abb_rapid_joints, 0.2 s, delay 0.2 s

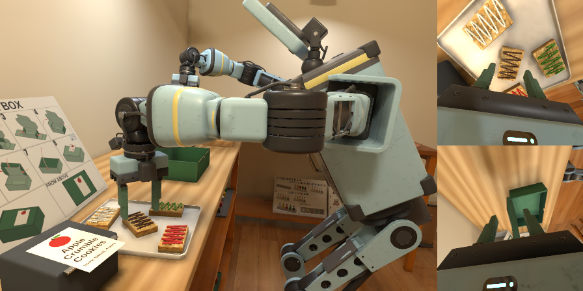R joints 141 32 -98 72 -61 84 -48, 610 -163 231, 4 33 -94, -100 3 -3, 54. L joints 122 66 -95 89 91 -86 -19, 528 448 48, 0 0 -100, -67 -74 0, 61. Torso joints 362. Base. Camera 287 994 326, 13 -97 -22, -99 -15 5
T_ROB_R: MoveAbsJ [140.9,32.2,-97.8,72.2,-61.0,84.3,-48.4], vmax, fine, tool0;
T_ROB_R: g_MoveTo 54.4;
T_ROB_L: MoveAbsJ [122.1,65.9,-95.2,89.4,91.0,-86.5,-18.8], vmax, fine, tool0;
T_ROB_L: g_MoveTo 60.7;
Set_torso [361.7];
Set_base [0.0,0.0,0.0];

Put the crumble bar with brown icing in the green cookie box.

T_ROB_R: MoveAbsJ [140.8,32.1,-97.8,72.2,-61.0,84.3,-48.5], vmax, fine, tool0;
T_ROB_L: MoveAbsJ [120.2,65.3,-98.1,88.6,90.4,-81.9,-19.1], vmax, fine, tool0;
